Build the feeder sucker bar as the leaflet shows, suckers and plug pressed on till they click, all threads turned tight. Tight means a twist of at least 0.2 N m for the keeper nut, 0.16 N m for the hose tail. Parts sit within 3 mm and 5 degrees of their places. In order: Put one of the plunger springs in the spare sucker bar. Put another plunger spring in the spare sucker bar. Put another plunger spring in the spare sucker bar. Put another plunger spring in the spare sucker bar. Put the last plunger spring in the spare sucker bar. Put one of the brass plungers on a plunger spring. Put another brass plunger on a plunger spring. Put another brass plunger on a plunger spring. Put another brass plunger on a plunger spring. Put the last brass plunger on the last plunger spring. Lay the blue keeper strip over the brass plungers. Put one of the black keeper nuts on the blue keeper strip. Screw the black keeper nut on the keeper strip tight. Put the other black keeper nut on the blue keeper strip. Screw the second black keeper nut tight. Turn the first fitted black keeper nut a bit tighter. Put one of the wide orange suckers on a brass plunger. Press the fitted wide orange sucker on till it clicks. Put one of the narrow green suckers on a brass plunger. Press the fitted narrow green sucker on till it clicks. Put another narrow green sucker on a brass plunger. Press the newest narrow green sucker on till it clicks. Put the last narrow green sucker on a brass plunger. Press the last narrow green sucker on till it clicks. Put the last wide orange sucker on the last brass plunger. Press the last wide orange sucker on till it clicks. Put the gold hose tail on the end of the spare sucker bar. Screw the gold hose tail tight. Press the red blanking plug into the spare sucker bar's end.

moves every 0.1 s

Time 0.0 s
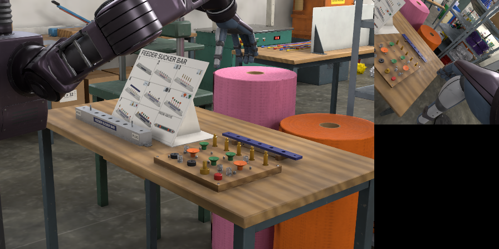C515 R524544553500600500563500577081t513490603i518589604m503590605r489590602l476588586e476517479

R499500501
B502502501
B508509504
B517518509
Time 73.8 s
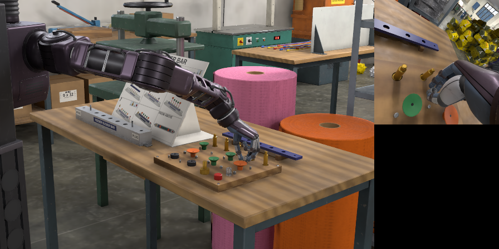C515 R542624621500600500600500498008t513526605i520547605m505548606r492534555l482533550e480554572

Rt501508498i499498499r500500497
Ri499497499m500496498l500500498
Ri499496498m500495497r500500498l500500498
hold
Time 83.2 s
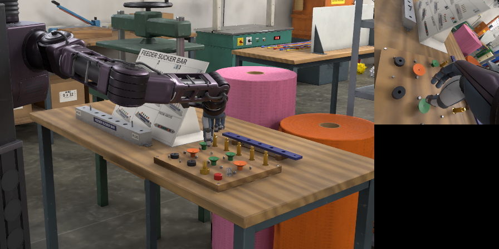C515 R517612619499600501502499600023t513521605i520557605m505557606r492534556l482533550e466559557

R531501451499495499500e504504504
R528501451e506500505
R521505457e507496505
R513512469e506496505
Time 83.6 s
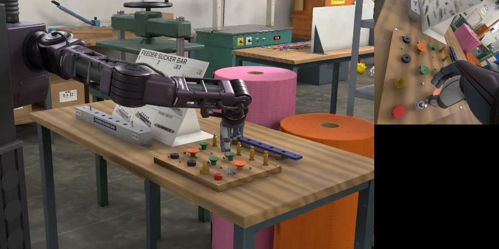C515 R527614600500600501499499600023t513521605i520557605m505557606r492534556l482533550e467559558

R505513483
R502508493
R500502499
hold
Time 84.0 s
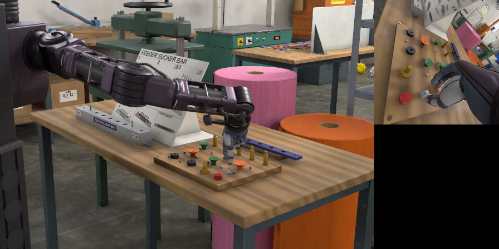C515 R528617597500600500499500600023t513521605i520557605m505557606r492534556l482533550e468559559

hold
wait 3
R499499502
hold
R500500502
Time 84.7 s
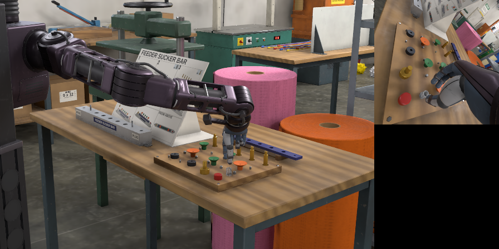C515 R528617597500600500499500600023t513521605i520557605m505557606r492534556l482533550e468559559

hold
hold
R499504501
R498510500
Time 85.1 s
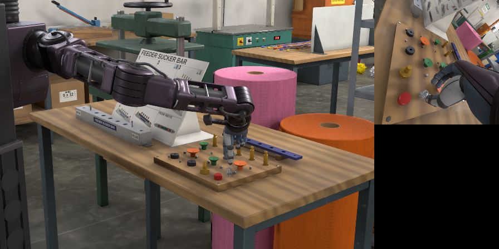C515 R528617597500600500499500600023t513521605i520557605m505557606r492534556l482533550e469559560

R499514500
R499514500
R499512500
R499509501
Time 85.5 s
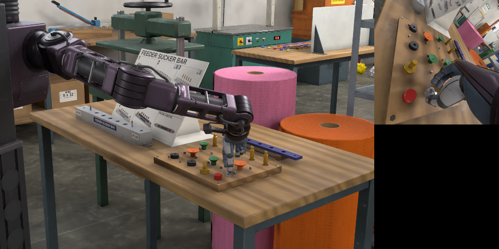C515 R528623597500600500499500600023t513521605i520557605m505557606r492534556l482533550e469561560

hold
R499501501
hold
Rt500508500i500494500m500494500
hold
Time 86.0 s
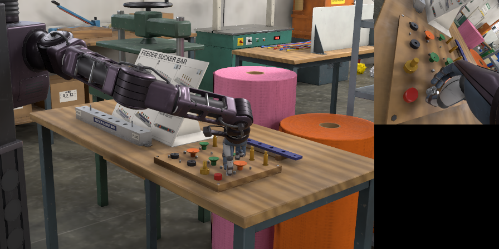C515 R528624597500600500499500600021t513523605i520556606m505556606r492534556l482533550e469561561

Rt500508499i500494499m500494499
Rt500507499i500494499m500494499
Rt500502500i500495500m500494500
Rt500504499i499499500m500499500
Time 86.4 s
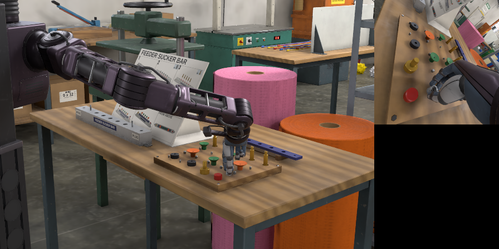C515 R528624597500600500499500600009t513528605i521550606m505550606r492534556l482533550e469561561

Rt501509497i499498499m500498498r500500498l500500499
Rt501508497i499500499m500500498l500500498
Ri499498499r500500497
Rt500504499i499497499m500498499l500500498
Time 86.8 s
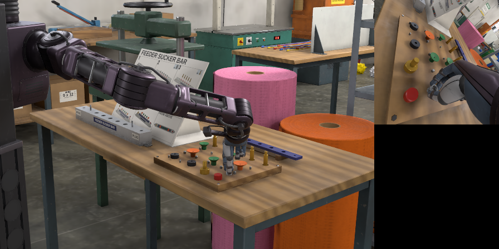C515 R528624597500600500499500600008t513530604i520552606m505551605r492533554l482533548e469561561

Ri499496499r500500498l500500498
hold
hold
R498488503t500505498i500497499r500501499l500501499
